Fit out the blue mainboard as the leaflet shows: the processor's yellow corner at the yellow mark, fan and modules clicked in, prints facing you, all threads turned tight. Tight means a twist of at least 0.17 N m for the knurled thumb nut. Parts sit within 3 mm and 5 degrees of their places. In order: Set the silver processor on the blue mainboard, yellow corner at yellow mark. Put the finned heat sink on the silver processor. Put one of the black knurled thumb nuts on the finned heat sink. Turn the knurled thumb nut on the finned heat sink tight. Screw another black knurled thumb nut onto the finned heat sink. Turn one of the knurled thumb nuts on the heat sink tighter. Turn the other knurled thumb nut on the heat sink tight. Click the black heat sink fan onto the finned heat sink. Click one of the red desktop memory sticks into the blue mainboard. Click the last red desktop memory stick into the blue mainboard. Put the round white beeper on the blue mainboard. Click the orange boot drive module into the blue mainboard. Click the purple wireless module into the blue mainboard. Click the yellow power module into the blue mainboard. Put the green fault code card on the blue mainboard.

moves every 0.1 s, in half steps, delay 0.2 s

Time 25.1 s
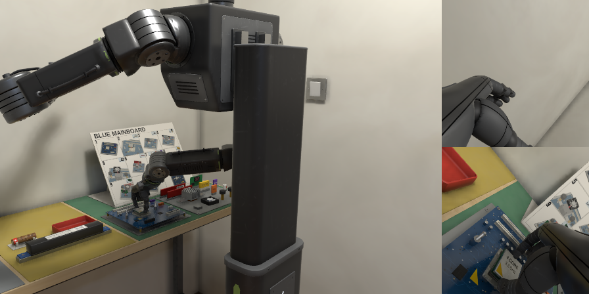C511 R430617574503599510424496565021t513517604i513562605m505538553r492535547l482535543e521558556 L384501582574483565567527431080t513510603i518411604m503411605r489410602l476412586e388514467

R503510501500502496500t499510498r500501499
R503510501
R503508501501500497500
R503508501
R503506501
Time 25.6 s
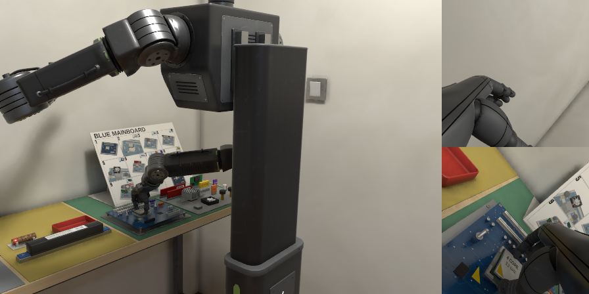C511 R430619574506599510425498566021t512517604i513562605m505538553r492536547l482535543e519558556 L384501582574483565567527431080t513510603i518411604m503411605r489410602l476412586e388514467

hold
Rt501510499
Rt501506499i501494499r500500501
Rm500500501r500500502l500500501
hold
Ri500495499m500500502
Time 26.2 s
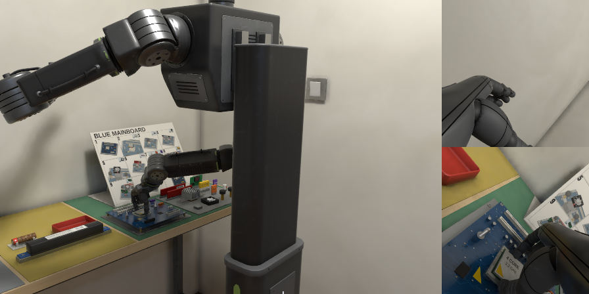C511 R430619574506599511425498566021t512516604i513562605m505538553r492536547l482535543e519558556 L384501582574483565567527431080t513510603i518411604m503411605r489410602l476412586e388514467

Rt500503500i500498500m500500501r500500499
Rt500499500i500501500m500500499l500500499
hold
Rt500498500i500502500
Rt500498500i500502500
Rt500496500i500504500
R504500500t500496500
Rt500496500i500502500
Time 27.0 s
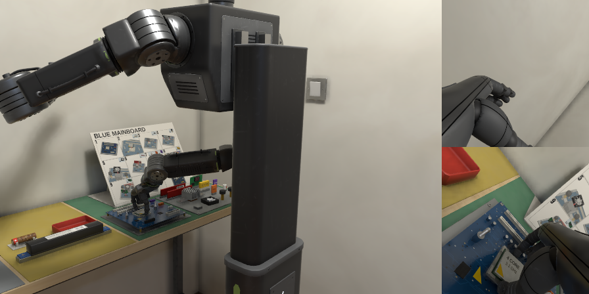C511 R430619575506599510425498566025t512514604i512565605m505537553r492536547l481535543e519558556 L384501582574483565567527431080t513510603i518411604m503411605r489410602l476412586e388514467

hold
R503494501t500494500i500503500m500500502r500500501l500500501
R503480501498494501500t501488500i500509500m500499505l501499503
R507468506498488501500t501490500i500510500m500500505r500498505
R515462515499474503500t500495500m500500505r500499503l501499504
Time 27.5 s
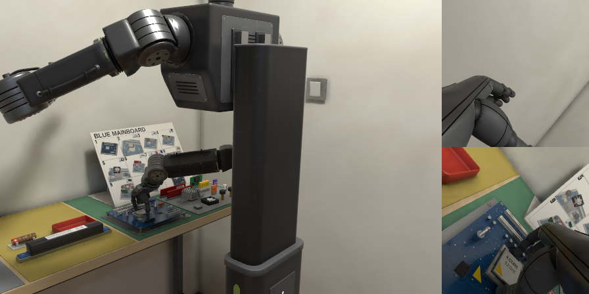C511 R430619575506599510424498565035t512506604i512570605m505537555r492536548l481534544e519558556 L384501582574483565567527431080t513510603i518411604m503411605r489410602l476412586e388514467

R525462526499464503500m500500505
R534468538496458502500r500500502l500500503
R538472547496454502500
R542478552496454502500
R545480554496452502500r500500502l500500501
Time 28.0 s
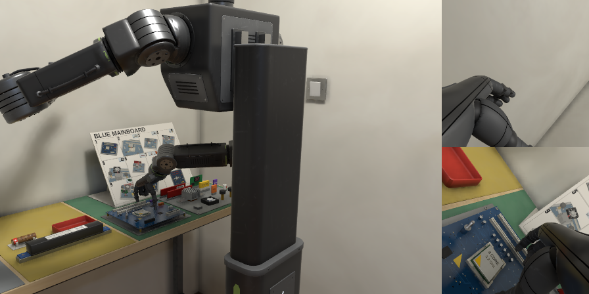C511 R434611580503599510411498545044t512501604i512577605m505537562r492534552l482533549e529557568 L384501582574483565567527431080t513510603i518411604m503411605r489410602l476412586e388514467

R548482556496454502500
R549484557496452500500r500500502
R550488559496452500500
R550490561496452500500
R550492561496454500500
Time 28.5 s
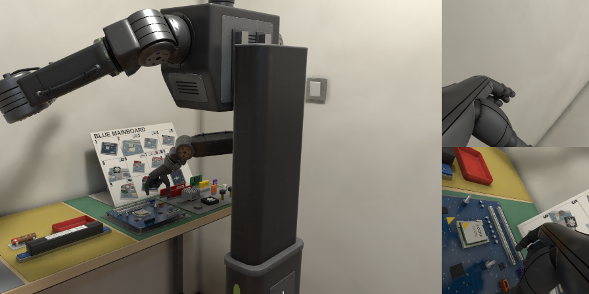C511 R444608592499600509401498511044t512501604i512577605m505537562r492534555l482533549e540547589 L384501582574483565567527431080t513510603i518411604m503411605r489410602l476412586e388514467

R551494563496454500500
R551496563495454498500
R551496563495454498500
R549498564495456498500
R549500564496456500500
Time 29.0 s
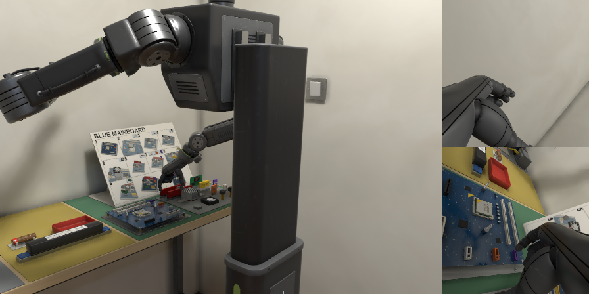C511 R454607604498600505403499477044t512501604i512577605m505537562r492534555l482533549e544531607 L385501582574483565567527431080t513510603i518411604m503411605r489410602l476412586e388514467

R547502563497454499500
R544502557497454499500
R542504552497452497500
R538508547497452497500
R534512542497454497500
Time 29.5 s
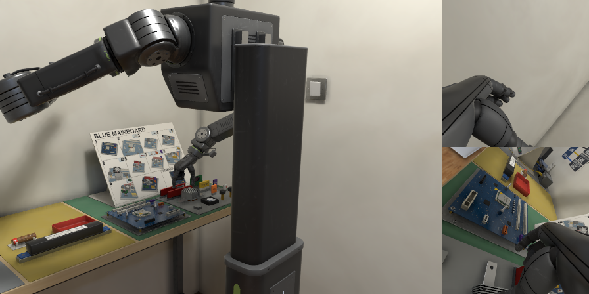C511 R464608617498600502416499446044t512501604i512577605m505537562r492534555l482533549e543525612 L385501582574483565567527431080t513510603i518411604m503411605r489410602l476412586e388514467

R528516534497458499500
R518516521497466499500
R511514510499476498500
hold
hold
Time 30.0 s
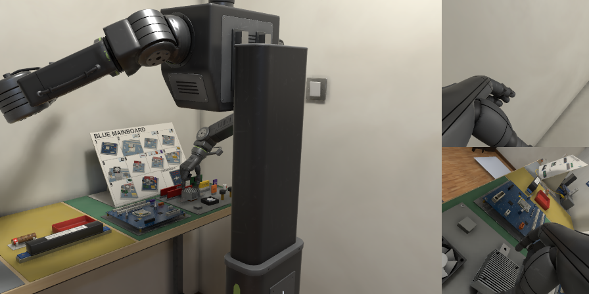C511 R469611624498600499434498425044t512501604i512577605m505537562r492534555l482533549e536528612 L385501582574483565567527431080t513510603i518411604m503411605r489410602l476412586e388514467

hold
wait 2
Rt501498501i502503501m500500507
Rt501494500i504507500m499507524
Rt500491500i505509500m499529539
Rt500491499i506508499m500550535
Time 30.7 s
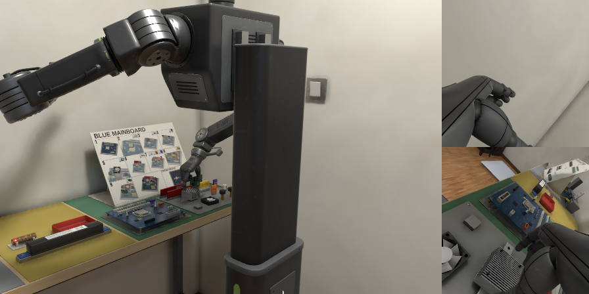C511 R469612624499600499436499423046t512500604i513580605m505536566r492534555l482533549e535528611 L385501582574483565567527431080t513510603i518411604m503411605r489410602l476412586e388514467

Ri504505499m501541520
Rm501526503
Rm501512499
hold
R502502499t500504501i500496500m500494500l501499501
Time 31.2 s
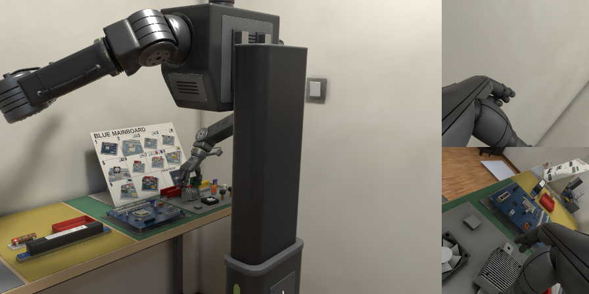C511 R469612624499600499436499423081t513490603i520588605m505584605r492534555l482533549e535528611 L385501582574483565567527431080t513510603i518411604m503411605r489410602l476412586e388514467

R499512498t500509501i500490500
R498522496t500505502i500496501m500499501
R498526496t500512502i500498500m500499501r500500499l500500499
R500522496t500503500i500502499m500496500r500500501l500500499
Ri500498499m500497499
